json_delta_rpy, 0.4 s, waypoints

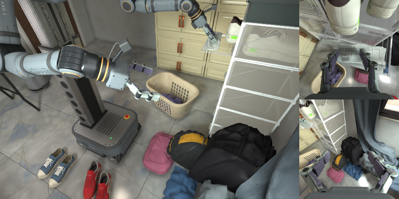R 616 -237 1019, 68 53 -50, 59 -81 -5, 106. L 676 377 909, 64 19 -75, 28 -96 0, 63. Camera 801 -596 1348, -36 62 -70, 89 45 -7

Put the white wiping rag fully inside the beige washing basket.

{"right": {"position": {"x": 0.0, "y": -0.1, "z": 0.0}, "rotation": {"roll": 0.0, "pitch": -0.1, "yaw": 0.0}}, "left": {"position": {"x": 0.0, "y": -0.2, "z": -8.0}}}
